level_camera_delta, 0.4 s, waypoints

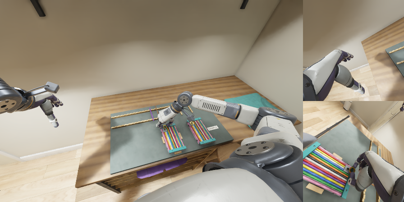R 78 581 355, 2 100 0, -97 2 -25, 7, tips 18 31 107, 18 61 108, 6 44 64, -10 42 58, -22 41 53. L -391 361 284, 0 100 0, 42 0 -91, 96, tips 15 12 123, 21 -106 124, 4 -106 125, -13 -107 122, -28 -104 102. Base. Camera 1430, 0 71 70, 100 0 0

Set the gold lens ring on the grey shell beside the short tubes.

R501511491502501490493t500502498i501495497m500500500r501500500l500500500 L500500500 B500501500
